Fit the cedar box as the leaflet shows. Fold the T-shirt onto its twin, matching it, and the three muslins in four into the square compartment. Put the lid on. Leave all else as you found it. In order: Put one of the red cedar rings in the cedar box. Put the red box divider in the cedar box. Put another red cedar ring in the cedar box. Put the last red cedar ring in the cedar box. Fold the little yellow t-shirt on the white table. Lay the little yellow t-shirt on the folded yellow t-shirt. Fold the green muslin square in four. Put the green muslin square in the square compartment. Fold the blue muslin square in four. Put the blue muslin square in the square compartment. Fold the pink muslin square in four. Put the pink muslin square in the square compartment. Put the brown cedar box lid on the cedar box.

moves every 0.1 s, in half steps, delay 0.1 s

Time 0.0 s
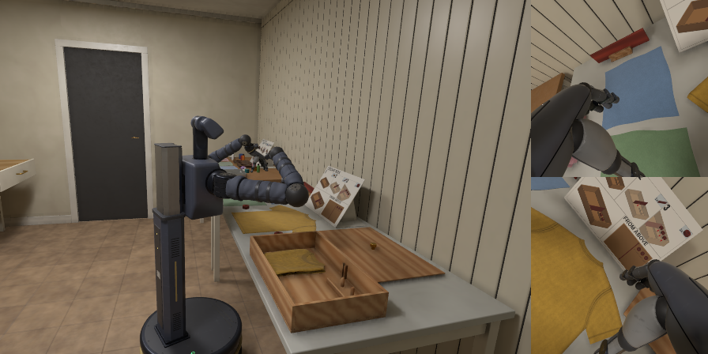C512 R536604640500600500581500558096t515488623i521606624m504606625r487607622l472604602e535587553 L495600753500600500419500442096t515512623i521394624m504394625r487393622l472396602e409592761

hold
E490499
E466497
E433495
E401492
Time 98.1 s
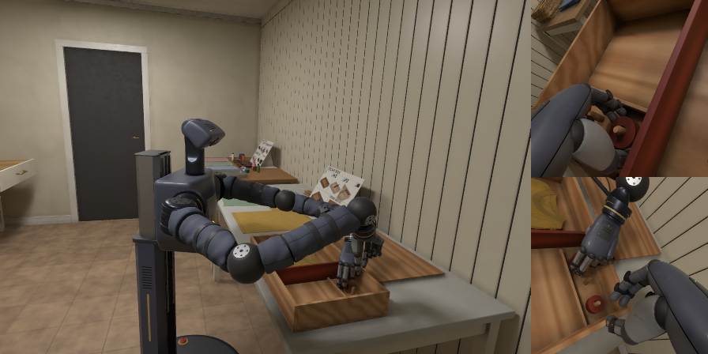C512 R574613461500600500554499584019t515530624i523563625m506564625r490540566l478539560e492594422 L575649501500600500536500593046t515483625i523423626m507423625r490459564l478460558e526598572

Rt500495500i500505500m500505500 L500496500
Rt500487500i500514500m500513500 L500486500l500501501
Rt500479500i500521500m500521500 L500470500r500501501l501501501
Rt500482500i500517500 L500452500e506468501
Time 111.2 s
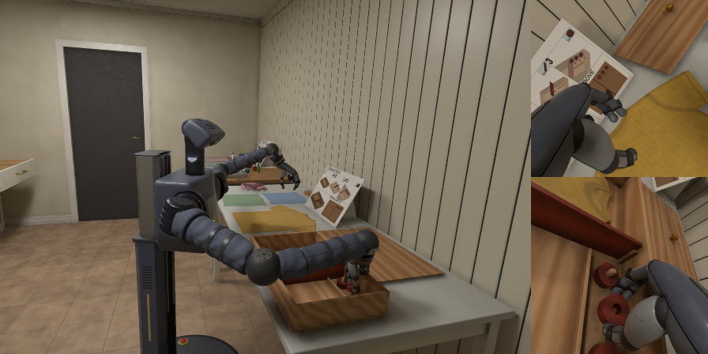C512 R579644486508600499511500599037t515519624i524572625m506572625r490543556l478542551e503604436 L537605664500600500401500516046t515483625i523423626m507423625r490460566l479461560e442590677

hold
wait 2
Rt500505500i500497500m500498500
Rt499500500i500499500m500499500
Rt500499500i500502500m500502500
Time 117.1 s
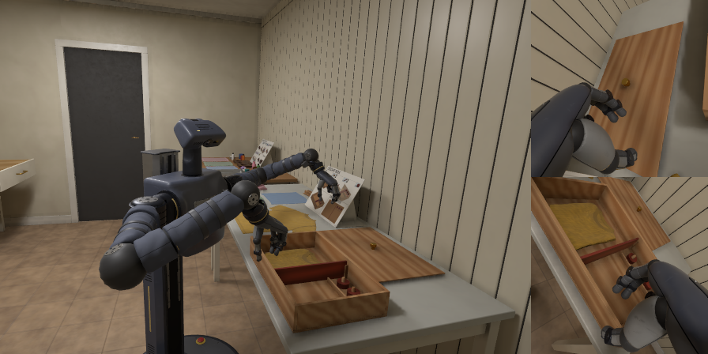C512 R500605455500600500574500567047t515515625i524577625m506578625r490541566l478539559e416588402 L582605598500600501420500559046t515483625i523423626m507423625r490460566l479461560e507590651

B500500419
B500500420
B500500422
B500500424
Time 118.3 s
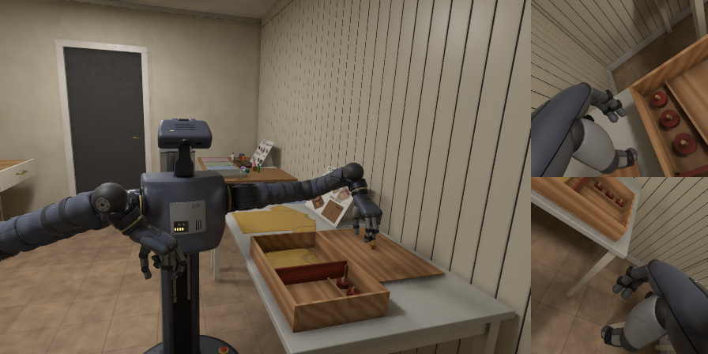C512 R437605427500600500599500511047t515515625i524577625m506578625r490541566l478539559e339588431 L586605497500600501469499595046t515483625i523423626m507423625r490460566l479461560e555590585

B500500481
R502500501 L501500502 B500500490
L501500504 B499500497
B494500500
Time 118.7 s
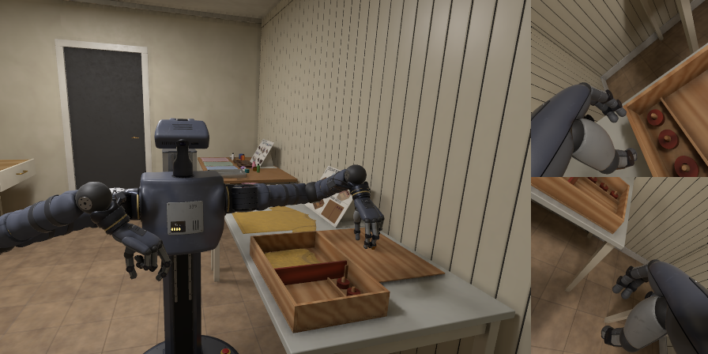C512 R431605426500600500600500506047t515515625i524577625m506578625r490541566l478539559e335588434 L584605489500600501474499597046t515483625i523423626m507423625r490460566l479461560e556590580

R501498502 B487500501
B480500501
B473500501
B466500500
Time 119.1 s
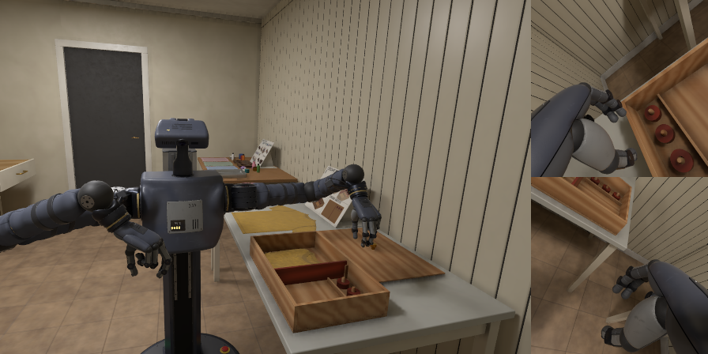C512 R429605433500600500600500506047t515515625i524577625m506578625r490541566l478539559e333588442 L582605495500600501474499596046t515483625i523423626m507423625r490460566l479461560e553590589

B460500500
B454500500
B449500500
B445500499
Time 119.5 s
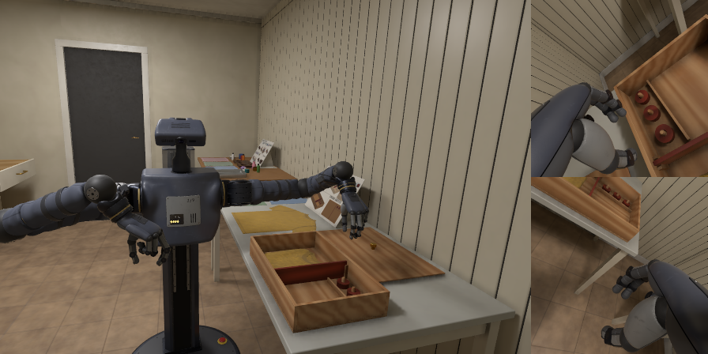C512 R424605447500600500600500506047t515515625i524577625m506578625r490541566l478539559e328588455 L577605510500600501474499596046t515483625i523423626m507423625r490460566l479461560e549590602

B441500499
B437500500
B433500500
B431500500
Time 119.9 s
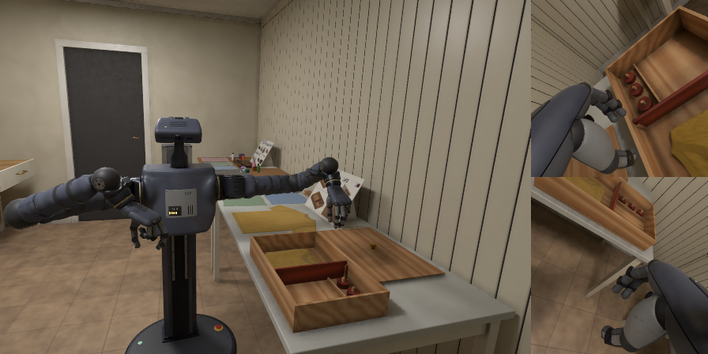C512 R416605472500600500600500506047t515515625i524577625m506578625r490541566l478539559e320588480 L568605535500600501474499597046t515483625i523423626m507423625r490460566l479461560e541590627

B430500500
B430500500
B429500499
B430500499
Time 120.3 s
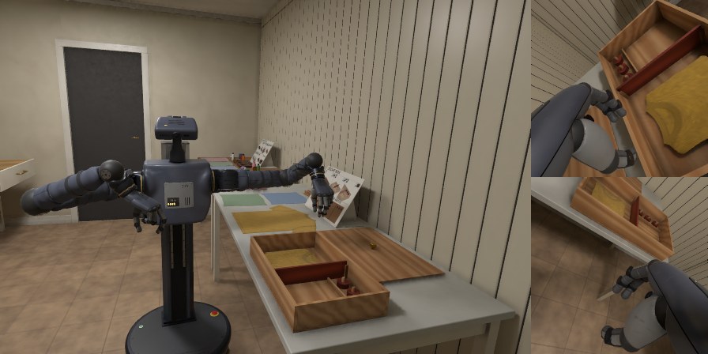C512 R404605506500600500600500506047t515515625i524577625m506578625r490541566l478539559e307588517 L557605568500600500474500597046t515483625i523423626m507423625r490460566l479461560e528590663

B432500500
B434500500
B436500500
B440500500
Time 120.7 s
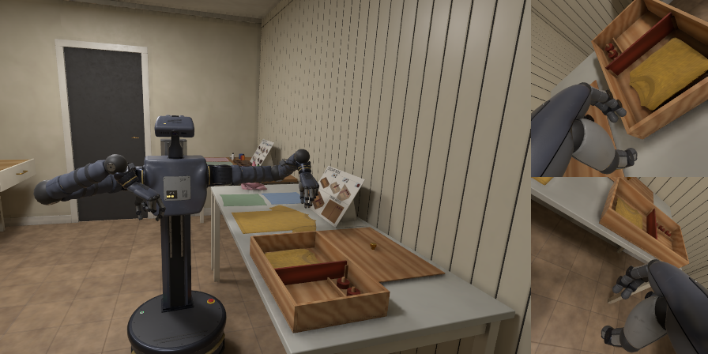C512 R394605534500600500600500506047t515515625i524577625m506578625r490541566l478539559e298588545 L547605597500600500474500597046t515483625i523423626m507423625r490460566l479461560e519590691

B444500500
B449500500
B454500500
B460500500
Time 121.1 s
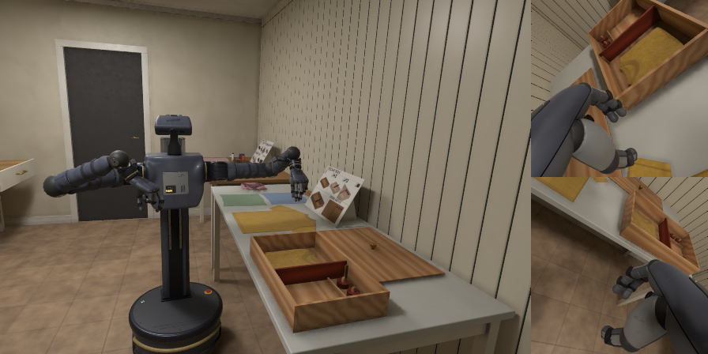C512 R387605555500600500600500506047t515515625i524577625m506578625r490541566l478539559e292588562 L540605618500600500474500597046t515483625i523423626m507423625r490460566l479461560e513590709

B467500500
B473500500
B479500499
B487500499
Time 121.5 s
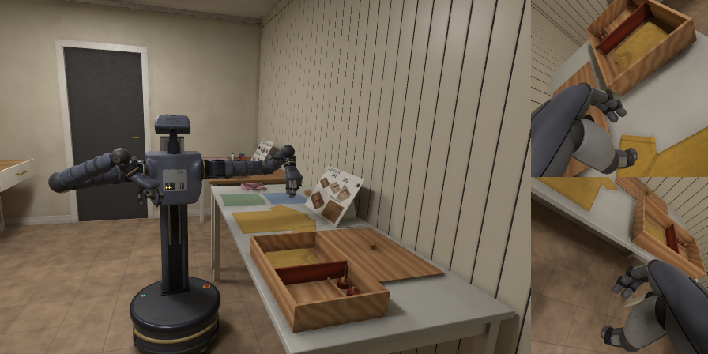C512 R382605570500600499600500506047t515515625i524577625m506578625r490541566l478539559e287588577 L535605632500600500474500597046t515483625i523423626m507423625r490460566l479461560e508590723

B494500500
B499500505
R501502496 B500500514
B500500527
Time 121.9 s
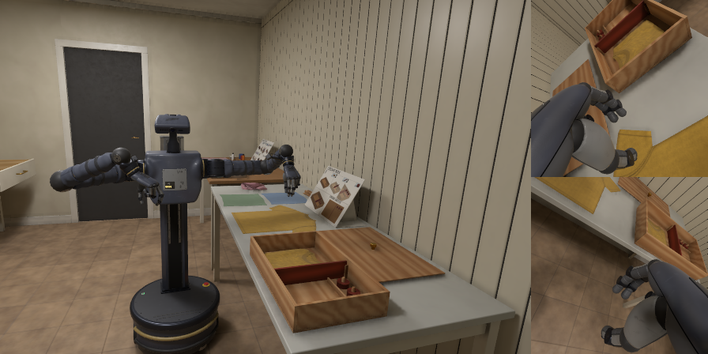C512 R382605573500600500600500507047t515515625i524577625m506578625r490541566l478539559e287588579 L534605636500600501473500596046t515483625i523423626m507423625r490460566l479461560e506590729

L501500504 B500500540
B500500551
R504500501 L501500503 B500500560
B500500566
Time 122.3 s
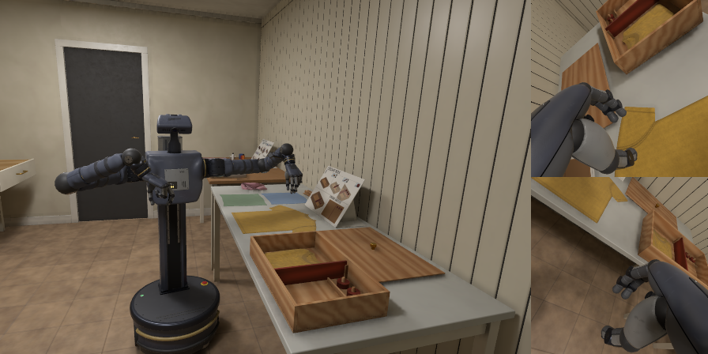C512 R394605574500600500598500518047t515515625i524577625m506578625r490541566l478539559e299588571 L539605654500600501463500593046t515483625i523423626m507423625r490460566l479461560e501590742

R500500500500498500500 L501500503 B500500571
B500500574
B500500575
B500500572
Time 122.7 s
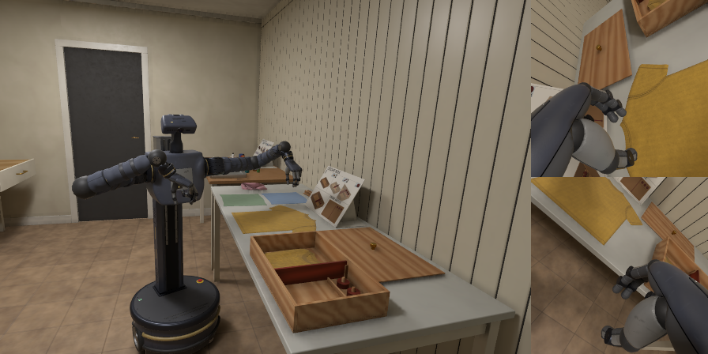C512 R422605583500600500591500542047t515515625i524577625m506578625r490541566l478539559e333588554 L542605696500600501441500581046t515483625i523423626m507423625r490460566l479461560e481591774

R500500500 B500500568
B500500562
B500500554
B500500544
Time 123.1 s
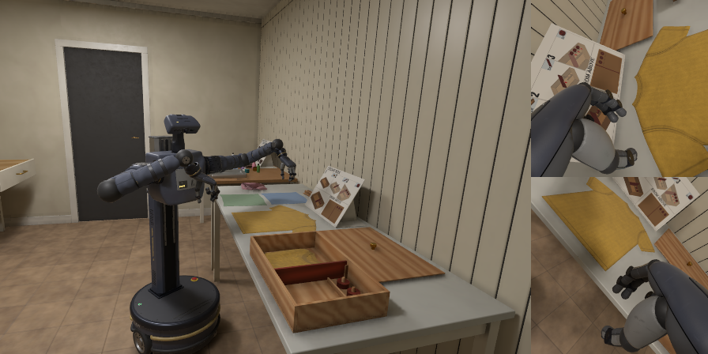C512 R440605593500600500582500558047t515515625i524577625m506578625r490541566l478539559e354588550 L538605726500600500428500569046t515483625i523423626m507423625r490460566l479461560e466591790

L500498497 B500500533
L499498496 B500500520
R497500497 B500500508
R498500497500502500500 L499500496500500500500
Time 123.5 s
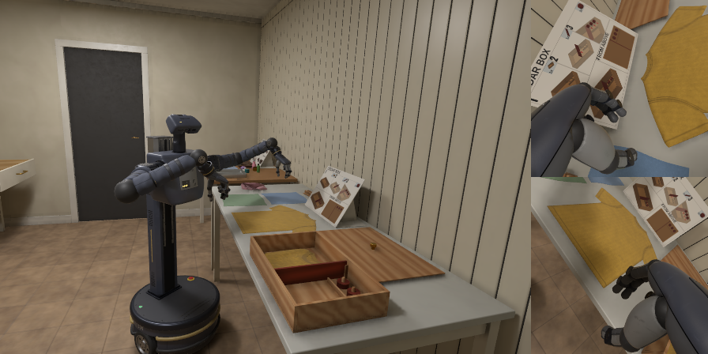C512 R449605601500600500575500566047t515515625i524577625m506578625r490541566l478539559e369588548 L532605743500600500421500561046t515483625i523423626m507423625r490460566l479461560e455590799

L500500497
hold
hold
hold
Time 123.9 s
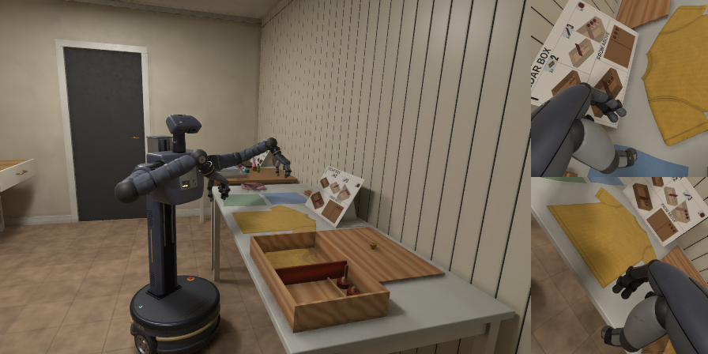C512 R449605600500600500575500566047t515515625i524577625m506578625r490541566l478539559e369588548 L532605743500600500421500561046t515483625i523423626m507423625r490460566l479461560e455590799

hold
Li500499500m500499500
Lt500507501i500492501m500495501r500501505l500501501
Lt500517501i499482501m499486501r499499524l501503513
Lt500524499i498479500m498477501r496473550l499491537
Lt501521497i498481497m498477499r496446549l493459546
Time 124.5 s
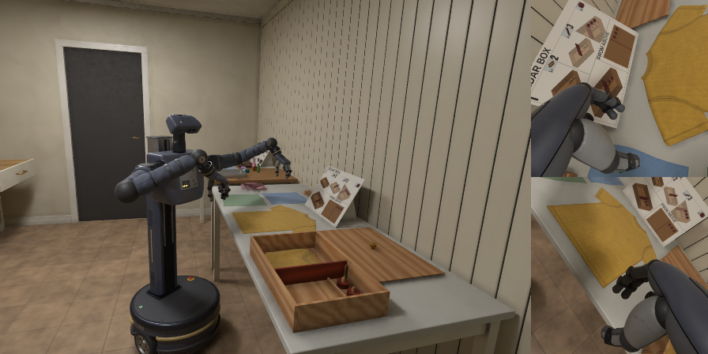C512 R449605600500600500575500566047t515515625i524577625m506578625r490541566l478539559e369588548 L532605743500600500421500561078t514500626i523405627m506409627r489458595l480464577e455590799

Lm498484498r498437527l491438529
Lr501465507l494446505
Lr501484498l500477495
Lt500501500r500492499l501490495
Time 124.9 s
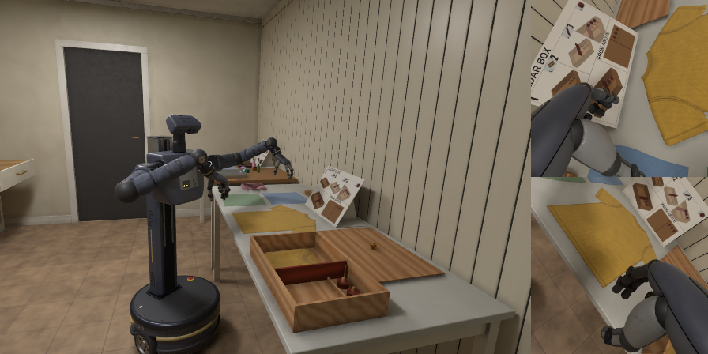C512 R449605600500600500575500566047t515515625i524577625m506578625r490541566l478539559e369588548 L532605743500600500421500561096t515512623i521395624m504394625r488400623l471402606e455590799

Ll500494497
Rt500498500i499503501m500501500r500499500
Rt500491501i499512502m500507501r500498510l501499503
Rt500481500i498519500m499517501r499503531l501498520
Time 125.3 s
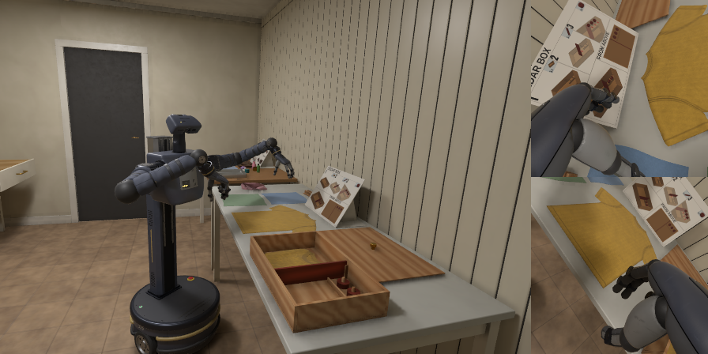C512 R449605600500600500575500566053t515513625i523582627m506580626r490539568l479539560e369588548 L532605743500600500421500561096t515512623i521395624m504393625r487393622l472396602e455590799

Rt500477499i498519499m498524500r497539553l498518543
Rt500481498i498516497m498521499r494565543l492552543
Rr498559520l492564520
Rr501528502l496543500
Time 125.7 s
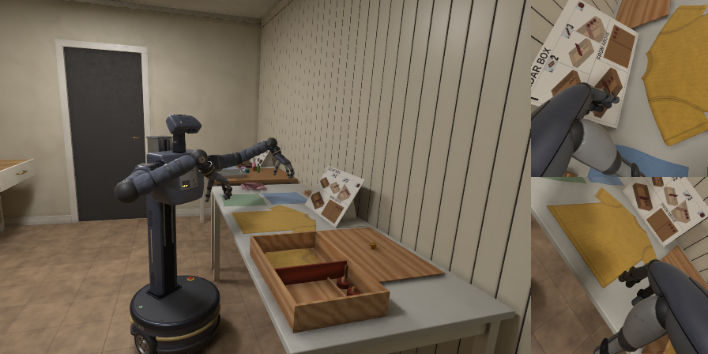C512 R449605600500600500575500566096t515489623i521603625m504605626r486596623l473584609e369588548 L532605743500600500421500561096t515512623i521395624m504393625r487393622l472396602e455590799

Rr502511498l500519493
Rr501505499l500507497
E505500
Rl500501500 E526499
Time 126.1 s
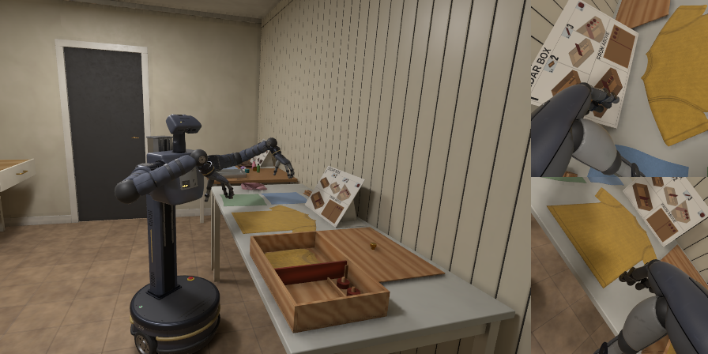C512 R449605600500600500575500566096t515488623i521603625m504606625r487607622l472604602e369588548 L532605743500600500421500561096t515512623i521395624m504393625r487393622l472396602e455590799

Rl500501500 E557496
E590493
E612491
E618490
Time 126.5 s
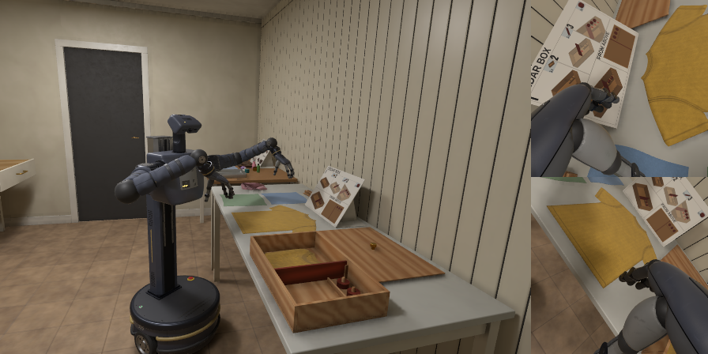C512 R449605600500600500575500566096t515488623i521603625m504606625r487607621l472604602e369588548 L532605743500600500421500561096t515512623i521395624m504393625r487393622l472396602e455590799

E605491
E577494
hold
hold
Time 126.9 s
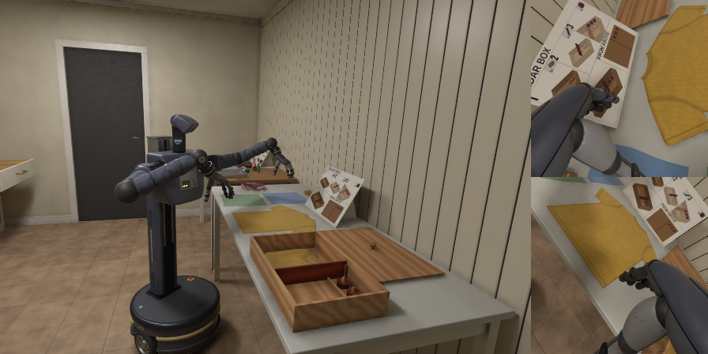C512 R449605600500600500575500566096t515488623i521603625m504606625r487607621l472605602e369588548 L532605743500600500421500561096t515512623i521395624m504393625r487393622l472396602e455590799

hold
hold
hold
hold
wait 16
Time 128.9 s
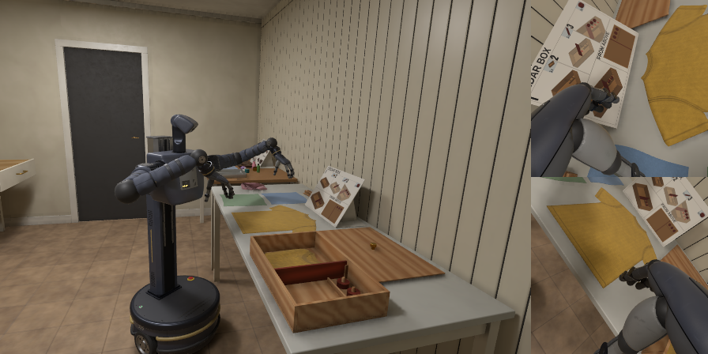C512 R449605600500600500575500566096t515488623i521604625m504606625r487607621l472605602e369588548 L532605743500600500421500561096t515512623i521395624m504393625r487393622l472396602e455590799

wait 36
R505504518500494500500t500506502i500498501m500498500r500497500l500498501 L498508498500502500500t500498501i500504501m500503500r500503500l500502501
R511510541500486500500t500516502i500490501m500489500r500489500l501492504 L498516496500504500500t500489501i500515501m500512500r500511500l500508504
R518514563500478500500t500516501i500489500m500488500r500488500l501492504 L498526496498506498500t500488501i500515501m500513500r500511500l500510505
R521518579500472500500t500511500i500490500m500488500r500488500 L498534494498508498500t500487501i500511500m500513500r500510499l500511504
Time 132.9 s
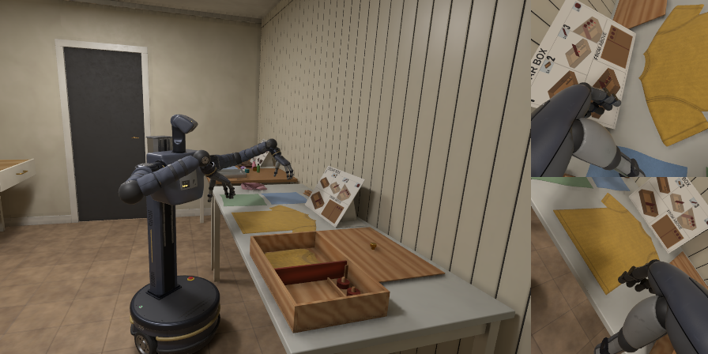C512 R451607606500600500571500571085t515498625i521596626m504599625r487599622l472600605e372588549 L532608742500600500422500562089t515507624i521405626m504401625r487400622l473403606e454591799

R523520588500470500500t500509499i500491499m500488500r500488500l500494503 L498536494498508498500i500511500m500512501r500511500l500512502
R524520590500470500500t500512500i500489500m500488500r500488500l500488503 L497536492498508498500i500511500m500512501r500511500l500511501
R524520588502468500500t500513500i500489500m500488500r500488500l500481502e576506531 L497536492498508498500t500497498i500511500m500512500r500512500l500513500
R522520588502468500500t500511500i500488500m500488500r500488500 L497536492498508500500t500492499i500512499m500512499r500512500l500511500
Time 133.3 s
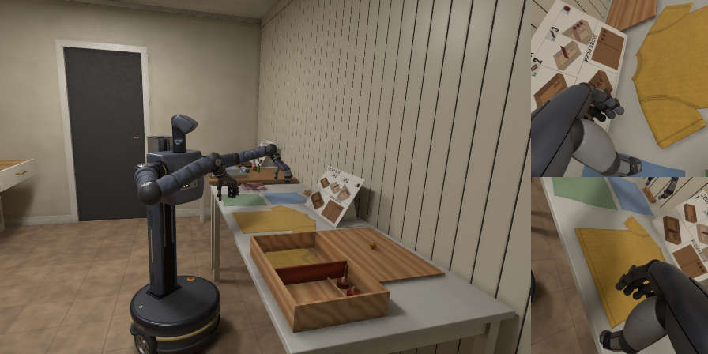C512 R456611626500600499552501585056t515512624i521583625m504584625r487584622l473587609e389590554 L532616740502600499426502567063t515496625i521420626m504417626r487414622l473418609e451591800

R522520588500470498500t500509500i500489500m500488500r500489500l500489500 L497536492498508500500t500490500i500505500m500511500r500512500l500505500
R523520586500470498500t500507499i500495499m500498499r500495500l500497500 L497536492498508498500t500488500i500505500m500505500r500505500l500503500
R523520586500470500500t500499500i500497500m500497500r500498500l500497500 L497534492496508498500t500489500m500504500r500505500
R521522583500472500500t500502500i500497500m500498500r500498500 L497534492496508498500t500498500
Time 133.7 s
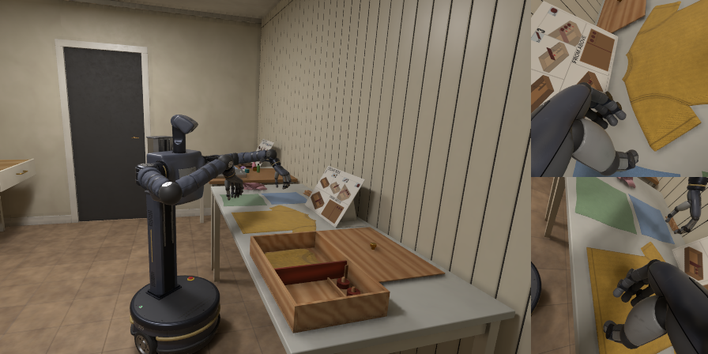C512 R461616645500600500530500595035t515523624i521572625m504574625r488573622l473574609e406592563 L531624739503600497430504572041t515484625i521428625m504428625r487426622l472426609e450592801

R517524581500474500500t501515496i500490498m500493499 L496536494498508498500t501487498i500509499m500505499r500503500
R511528577500478500500t500503500i500498500m500499500e549506551 L496534494498508498500t500498500i500501500m500501500
R508530571500480498500t500497500i500502500m499500500 L496532494498508498500t500487497i500505498m500503499
R506530567500482498500t499492502i500505501m500501501 L496532494t499501500i500496500m500498500e498508500
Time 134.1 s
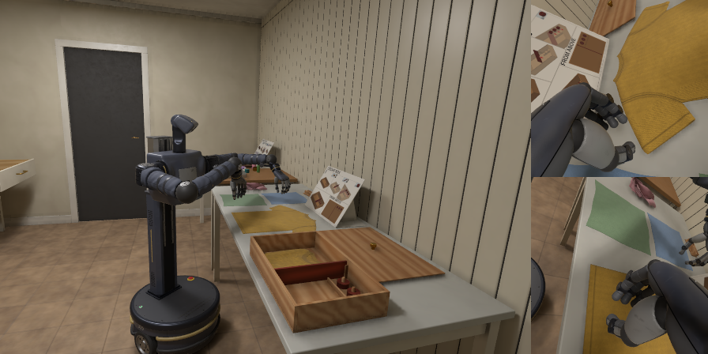C512 R465622665500600499510501600027t515527623i521568625m504570625r488571622l472573609e422595579 L530632737504600495436507576028t516475624i521433625m504432625r487429622l472427609e448591802

R502534564500486500500t500496501 L498530494500504500500t499502501
R500534560500488500500 L500526496500504500500
R496534556500488500500 L498526498500504500500
R495536552500490500500e522500537 L498524498
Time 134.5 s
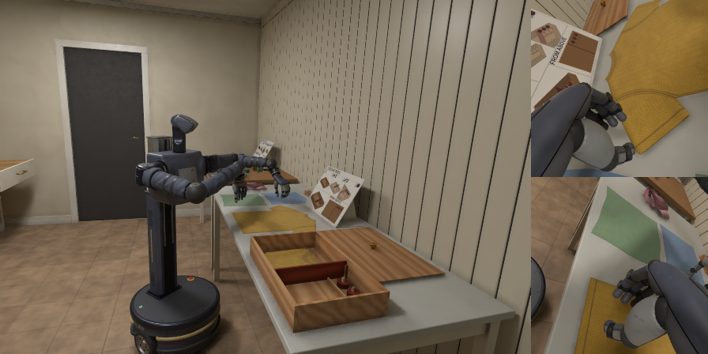C512 R465630678500600498499502600032t515523624i521570625m504570626r488571622l472573609e429598589 L530639736504600495438507578032t515477625i521430625m504430625r487429622l472427609e448592801

R495536552498492498500e520474531 L498522498498502498500
R495534550498492498500e520470533 L500520498
R493536548500492500500e518488535 L498520500
R495536546500494500500 L500518500
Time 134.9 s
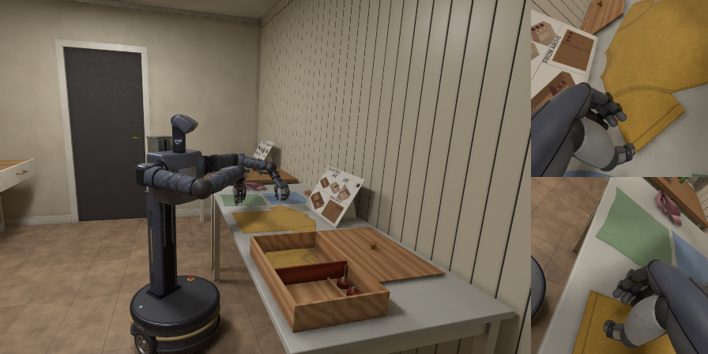C512 R464638690500600497492503600032t515523624i521570625m504570626r488571622l472573609e433594597 L530644736505600494439508579032t515477625i521430625m504430625r487429622l472427609e448592801

R496536534500496500500 L500518500
R497536522500496500500 L500518498
R497532510 L498518498
R500528502e498526504 L500518500
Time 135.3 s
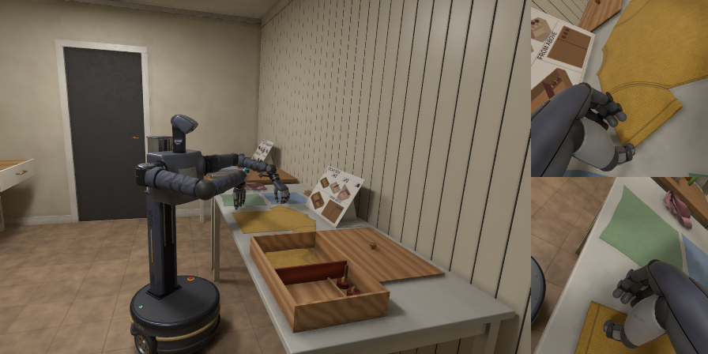C512 R463645695500600497489503599032t515523624i521570625m504570626r488571622l472573609e435597602 L530647735505600494439508579032t515477625i521430625m504430625r487429622l472427609e449592801

R500526500e496524500 L500518500
R500524500e498516502 L500516500
R500518500e498510500 L500514500
R498512500e498510500 L498510500
